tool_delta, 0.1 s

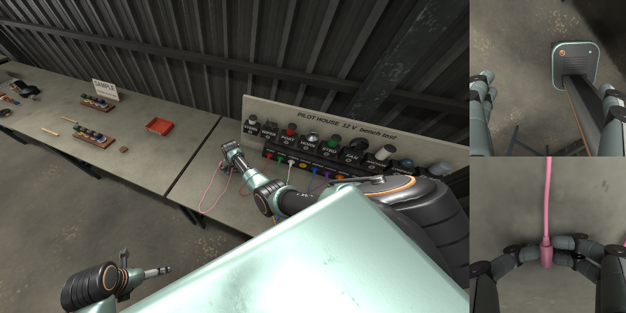R -17 798 482, 1 100 8, -98 0 18, 11, tips 0 -16 130, 12 12 131, -12 12 131. L -301 667 -20, 1 100 0, 93 -1 36, 126, tips 0 75 145, 12 -74 147, -12 -74 147. Base. Head -26 53. Camera 799, 0 80 60, 100 0 0

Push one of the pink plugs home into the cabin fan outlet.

R500499501500500500489t500518487i500486491m500485490 L500500500500500500500
